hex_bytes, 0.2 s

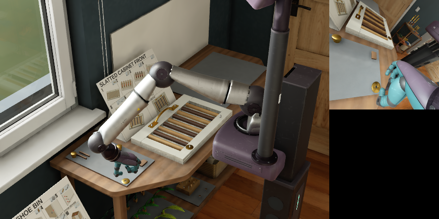R -163 1335 1550, 0 100 0, 89 0 46, 24, tips 16 20 106, 16 74 107, 6 44 74, -10 40 66, -21 39 59. Base. Camera 1382, -1 55 83, 100 1 0

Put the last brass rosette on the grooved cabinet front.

8027DD8857FE803822C0A800800800800800800800800800800800800800800800800800800
